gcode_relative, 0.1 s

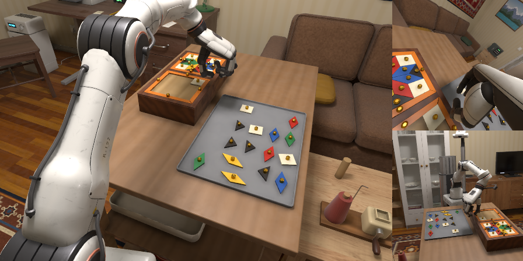R 795 -194 111, -1 1 -100, 22 -98 -1, 5, tips 24 47 154, 25 86 157, 9 62 105, -14 57 93, -30 55 84. Base. Camera -87 -218 578, 77 8 -63, 13 -99 3

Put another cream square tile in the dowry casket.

G91 G1 X-4.5 Y-19.9 Z-5.3 A-0.1 B-0.1 C1.5 S5.3
M100 (index) 1.2 -0.8 -0.6
